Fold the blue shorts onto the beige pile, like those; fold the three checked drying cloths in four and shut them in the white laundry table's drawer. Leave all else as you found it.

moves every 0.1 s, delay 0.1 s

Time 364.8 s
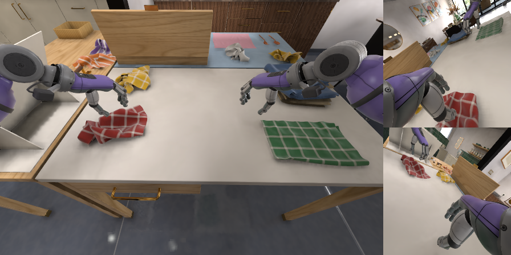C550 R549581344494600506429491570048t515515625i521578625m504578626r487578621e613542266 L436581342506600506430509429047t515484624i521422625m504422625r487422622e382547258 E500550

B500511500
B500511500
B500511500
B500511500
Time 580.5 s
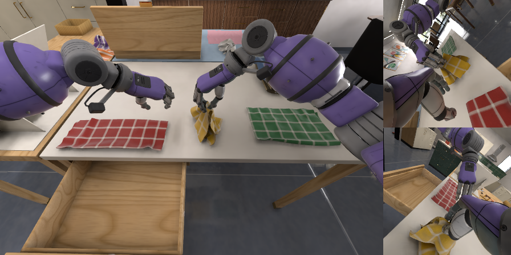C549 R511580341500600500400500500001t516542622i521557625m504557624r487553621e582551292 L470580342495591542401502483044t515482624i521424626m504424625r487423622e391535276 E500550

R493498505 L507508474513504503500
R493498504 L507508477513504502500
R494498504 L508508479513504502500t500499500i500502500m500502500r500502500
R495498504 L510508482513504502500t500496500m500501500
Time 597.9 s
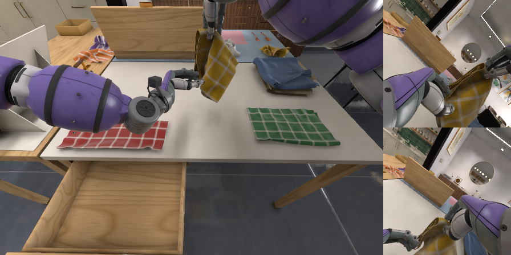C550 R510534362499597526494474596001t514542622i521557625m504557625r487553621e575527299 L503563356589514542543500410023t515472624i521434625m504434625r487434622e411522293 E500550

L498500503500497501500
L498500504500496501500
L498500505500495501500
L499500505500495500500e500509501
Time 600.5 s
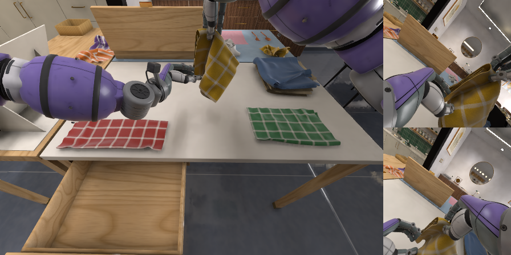C550 R510534362499597526494474596001t514542622i521557625m504557625r487553621e575527299 L501563362590524538539500408023t515472624i521434625m504434625r487434622e408522292 E500550

L500500500500500500500
hold
hold
L500500500
hold
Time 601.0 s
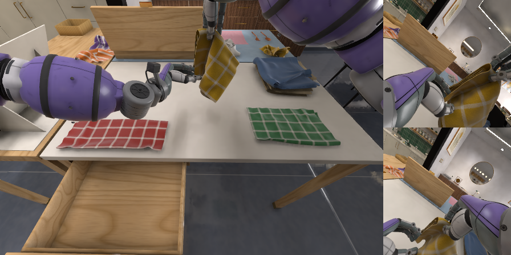C550 R510534362499597526494474596001t514542622i521557625m504557625r487553621e575527299 L501563362590524537538501408023t515472624i521434625m504434625r487434622e408522292 E500550

L501500501
L502500503500500501500
L503501504e505495503
L503501505499500501500r500501500e508491504
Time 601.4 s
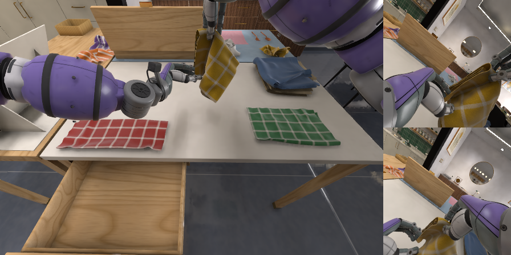C549 R510534362499597526494474596001t514542622i521557625m504557625r487553621e575527299 L501563362589525537538501408023t515472624i521434625m504434625r487434622e409522292 E500550

L502500504t500499500r500504500e507491503
Lt501494499i500503499m500502499r500505500
L499501502t501486497i500508498m500504499
Lt502481494i500511497m500506498
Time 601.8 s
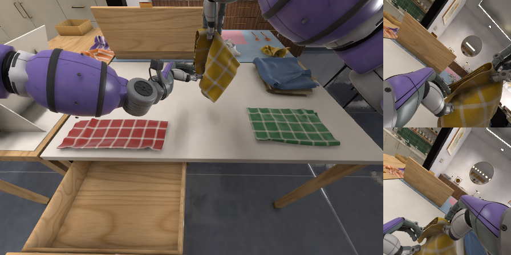C549 R510534362499597526494474596001t514542622i521557625m504557625r487553621e575527299 L502563364589525537538500408015t516467623i521437624m504436625r487439622e411519293 E500550

L499500502r500502500
Lt501490496i500506498m500504499r500503500
L499500502t500494498m500503500
Li499505499
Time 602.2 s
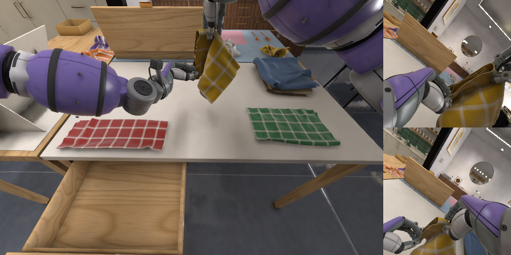C550 R510534362499597526494474596001t514542622i521557625m504557625r487553621e575527299 L502563364589525537538500408000t516457620i521443623m504441623r487441622e411519293 E500550

L500500502t501493498i499506499m500502500r500502500
L500500502i499507498m500503499r500502500
L499500502t501492497i500508498r500503500
L499500502t501491497m500503500
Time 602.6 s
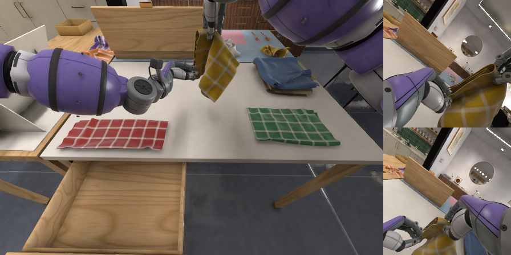C550 R510534362499597526494474596001t514542622i521557625m504557625r487553621e575527299 L501563365589525537538500408000t516457621i520443624m504443623r487444622e411519293 E500550

hold
Li500508497r500501500
L500499500t501489496i499510497m501503499r500502500
hold
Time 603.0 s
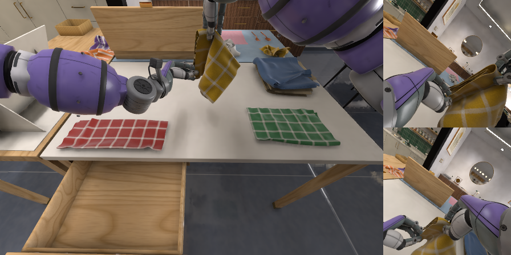C550 R510534362499597526494474596001t514542622i521557625m504557625r487553621e575527299 L501563366589525537538500408000t516456621i521443625m504444624r487446622e411519293 E500550

Lm500503499
Lm500504499r500501500
Lt501488495i500511496r500501500
hold
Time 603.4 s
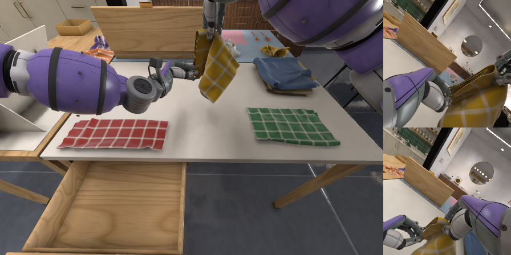C550 R510534362499597526494474596001t514542622i521557625m504557625r487553621e575527299 L501563366589525537538500408000t516457622i520443625m504445624r487447622e411519293 E500550

Lr500501500
Lt501487495
hold
hold
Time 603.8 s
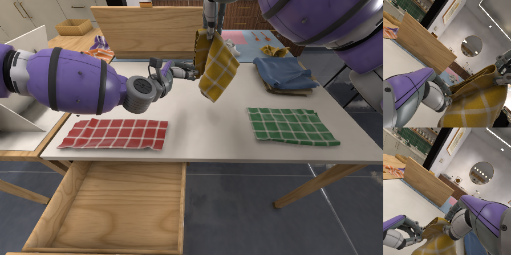C550 R510534362499597526494474596001t514542622i521557625m504557625r487553621e575527299 L501563366589525537538500408000t516457622i521443625m504446624r487448622e411519293 E500550

Lm500504498
Li499512496r500501500
hold
hold
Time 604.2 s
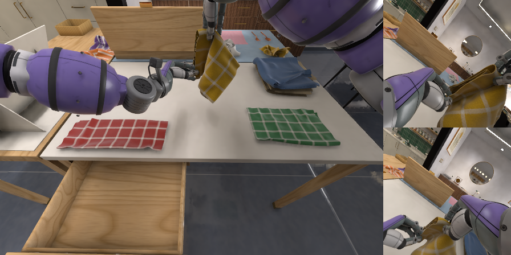C550 R510534362499597526494474596001t514542622i521557625m504557625r487553621e575527299 L501563366589525537538500408000t516457622i521443625m504446624r487449622e411519293 E500550

hold
Lt501486494
hold
R499499500 L497498500500501500500
R498499500500500501500 L494495499500502500500
R496498500500500502500 L489490498500504500500
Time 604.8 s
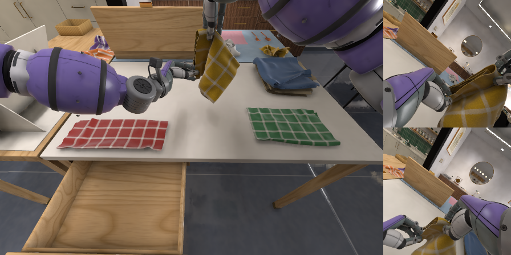C550 R510534362499597526494474596001t514542622i521557625m504557625r487553621e575527299 L501563366590526536538500407000t516457622i521444626m504446624r487449622e411519293 E500550

R495497500500500502500 L486487498500505500500
R493495500500499503500 L481483498500507500500
R491494500500499503500 L479482497500508500500
R491493500500499503500 L477479497500509500500
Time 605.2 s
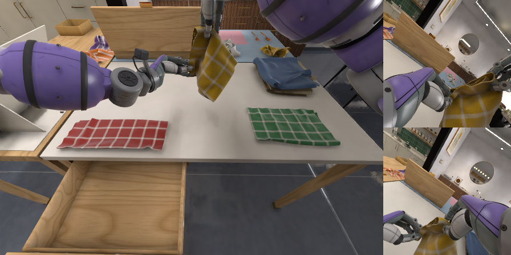C550 R508533362496597526495474596001t514542622i521557625m504557625r487553621e574527300 L496558365592526530531500405000t516457622i521444626m504446624r487449622e404517288 E500550

R490492500500499503500 L478479496500510500500
R490491500499499503500 L479479496500510501500
R489491499499499503500 L479480497499511502500
R489490498499499503500 L479479497499512502500
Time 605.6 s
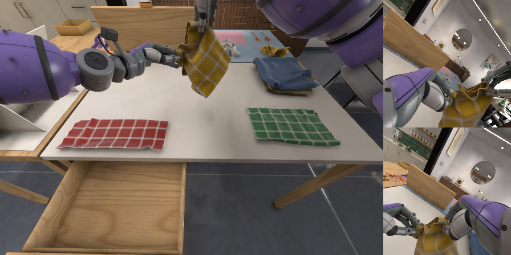C549 R504530362491596525495474596001t514542622i521557625m504557625r487553621e571526301 L487549363595526518518500402000t516457622i521444626m504446624r487449622e395518280 E500550

R488489497499499503500e495497501 L479481497500511503500e486519487
R488488497499500503500e492493502 L480480497500511504500
R489488497499500503500 L481480497500510505500
R489487497498499504500 L482476496500511505500
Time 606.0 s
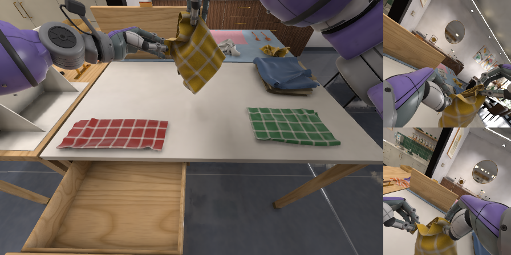C550 R499525361487596524495476597001t514542622i521557625m504557625r487553621e567523302 L478541361595531503503500400000t516457622i521444626m504446624r487449622e390523275 E500550

R490487497498499504500 L483475495500510506500
R492487496498499504500 L485474495501508507500
R494486496498499504500 L487472496502506509500
R496487496498499505500 L489474496503504510500
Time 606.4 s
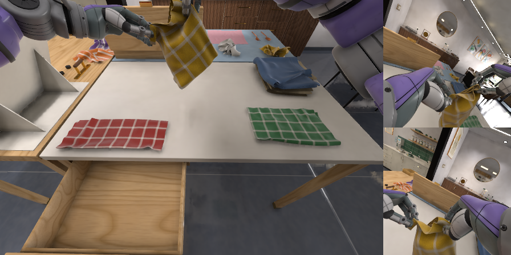C550 R494520360481596521495478597001t514542622i521557625m504557625r487553621e564520302 L471531358592539490489500401000t516457622i521444626m504446624r487449622e389521274 E500550

R496489497498499504500 L492476497503503511500
R497490497498499504500 L494478497503502511500e504479500
R498491497497499504500 L495479497503502511500e505477500
R499492497498500504500 L498480497504501511500e505480500
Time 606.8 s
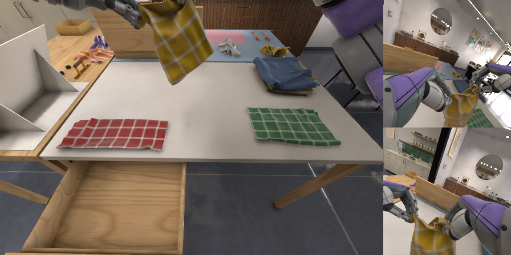C550 R492515358475595518494481598001t514542622i521557625m504557625r487553621e563518302 L467521357584552488485502401000t516457622i521444626m504446624r487449622e390514273 E500550

R500494498498500503500 L500482498504501511500e506483501
R500495498498499503500 L501483498503500512500
R501495499498499503500 L501484497503499512500
R502495498499500503500 L503485497503498511500
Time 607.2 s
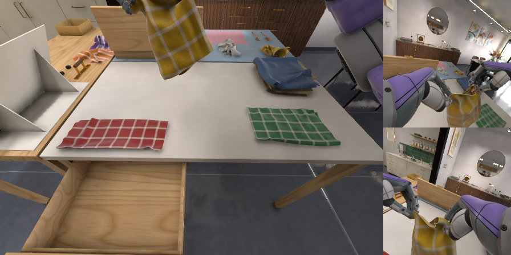C550 R492512357470594514495484598001t514542622i521557625m504557625r487553621e562518302 L466514356575566490483504402000t516457622i521444626m504446624r487449622e392506273 E500550

R503496498499500502500 L503487498503498511500
R503498499499499502500 L504489498503498510500
R503499500499499502500 L504491498503498509500
R503499500499500502500 L504495499502499507500
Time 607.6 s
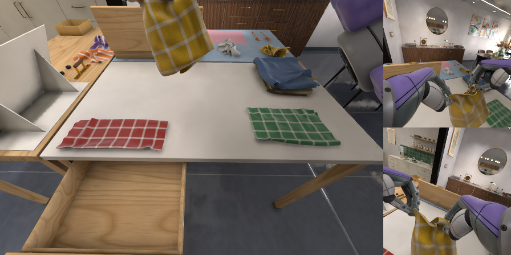C549 R493510356467594512495485599001t514542622i521557625m504557625r487553621e563518302 L466509355564577495485506401000t516457622i521444626m504446624r487449622e395499273 E500550

R502499499 L502496500502499505500e504498504
L501498500501499503500
hold
hold
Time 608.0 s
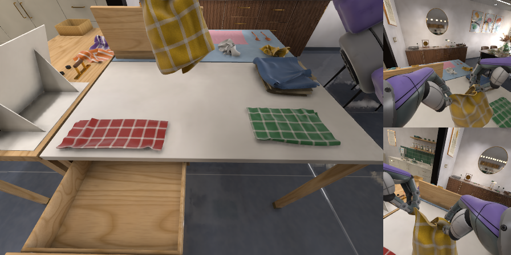C550 R493510356465593512495486599001t514542622i521557625m504557625r487553621e564518302 L467508355558582498486507401000t516457622i521444626m504446624r487449622e396497274 E500550

R501500500
hold
hold
hold
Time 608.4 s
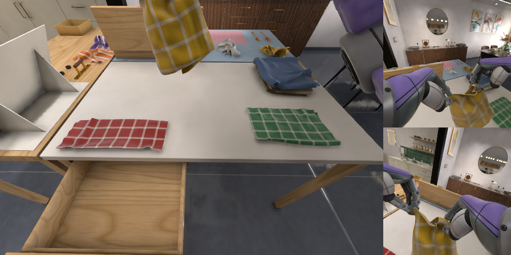C550 R494510356465593512495486599001t514542622i521557625m504557625r487553621e564518302 L467508355558582498486507401000t516457622i521444626m504446624r487449622e396497274 E500550

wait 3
R503500500499500501500 L503498499
R507500500499500502500 L508495499500500501500e504500504
R512500500499499504500 L514492499e507499507
R516501499499499506500 L518490499501500502500e510496508
R520502499498499508500 L522488498501499502500
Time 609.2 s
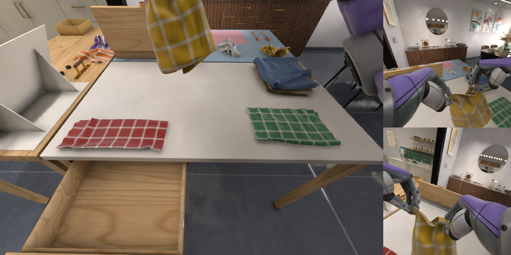C550 R496510356462592510495487599001t514542622i521557625m504557625r487553621e567520302 L470506355557582498486507401000t516457622i521444626m504446624r487449622e398497275 E500550

R521502499497499509500 L526487497501499503500
R522501499497499510500 L528486497502500503500e517491510
R522502499498499510500 L528487498502500503500e518492511
R522504500498499511500 L527489498502500503500
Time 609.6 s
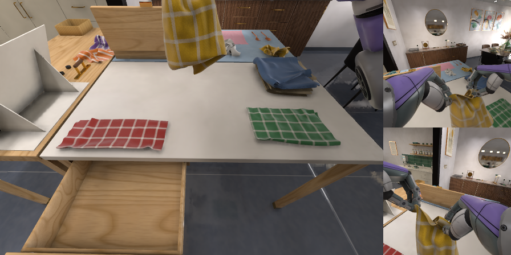C549 R504511355451587507495489599001t514542622i521557625m504557625r487553621e574525299 L480501354554584500486508401000t516457622i521444626m504446624r487449622e404493279 E500550

R520504500497499511500 L527489497502500503500
R517504500497499510500 L523491497501499503500e518495509
R514503499498499508500 L519493498501499503500
R510503500499499506500 L514496500
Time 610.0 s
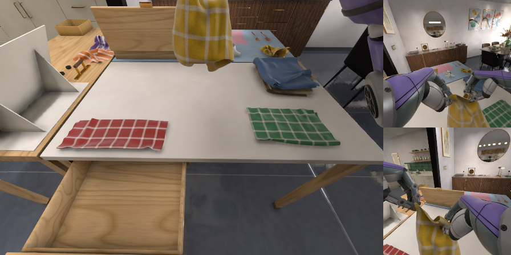C549 R512512355437578503495492600001t514542622i521557625m504557625r487553621e582534296 L492496353549587502487510401000t516457622i521444626m504446624r487449622e413489284 E500550

R507502500499499504500 L510496499501500501500
R503502500499500503500 L505498499
R501501500
R500500500500500500500
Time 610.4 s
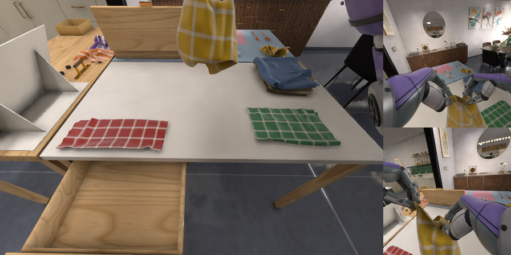C550 R515513355433574502495493600001t514542622i521557625m504557625r487553621e584536294 L495495352548588503487511401000t516457622i521444626m504446624r487449622e415488284 E500550

hold
hold
hold
hold
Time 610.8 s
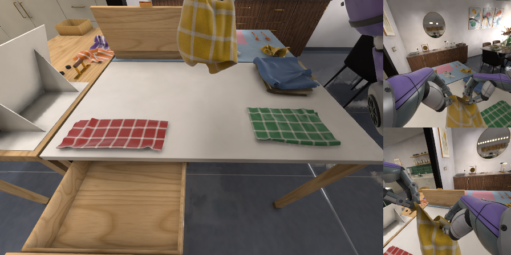C550 R515512355433574501494493600001t514542622i521557625m504557625r487553621e584536294 L495495352548588503487511401000t516457622i521444626m504446624r487449622e415488284 E500550

R500501500t502511496i499491496
Rt502509497i499492497m500496499
Rt502508498m500497499
R501501500t502504499i500495498m500498499r500501500
